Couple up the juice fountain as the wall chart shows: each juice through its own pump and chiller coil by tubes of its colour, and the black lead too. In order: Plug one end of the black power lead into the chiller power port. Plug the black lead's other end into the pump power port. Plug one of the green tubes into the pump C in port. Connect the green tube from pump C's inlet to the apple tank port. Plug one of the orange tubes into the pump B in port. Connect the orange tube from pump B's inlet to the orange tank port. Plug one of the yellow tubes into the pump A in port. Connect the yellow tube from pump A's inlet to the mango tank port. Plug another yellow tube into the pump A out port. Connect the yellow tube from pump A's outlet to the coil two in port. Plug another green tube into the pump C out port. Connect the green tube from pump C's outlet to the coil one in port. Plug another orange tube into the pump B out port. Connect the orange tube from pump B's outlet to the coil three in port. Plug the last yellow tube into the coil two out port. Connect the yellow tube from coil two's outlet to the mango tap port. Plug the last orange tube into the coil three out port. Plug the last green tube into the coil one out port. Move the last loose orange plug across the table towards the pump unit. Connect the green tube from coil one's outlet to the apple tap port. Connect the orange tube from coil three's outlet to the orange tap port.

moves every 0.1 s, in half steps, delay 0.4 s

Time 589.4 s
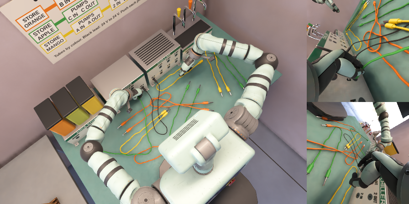C567 R517742391491599509423499437013t515522591i514557592m505537562e603703375 L450766369491599512424501435004t514469604i518455606m505452605e414706283

R498498499 L497498500
L500498497t503465480i497523487m499513493
Lt500484493i499507495m499504497
Lt499503499i500492499m499495499
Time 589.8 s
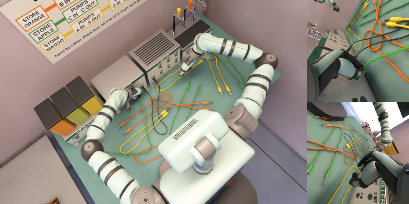C567 R517742391491599509423499437013t515522591i514557592m505537562e603703375 L449766370491599512424501435004t514469604i518455606m505452606e415707284

L498498499t498507500i499490500m500493500
L498496499t498509500i500490500m500494500
L501486496t498508500i500494500
L503474490t499504500i500498500m500499500
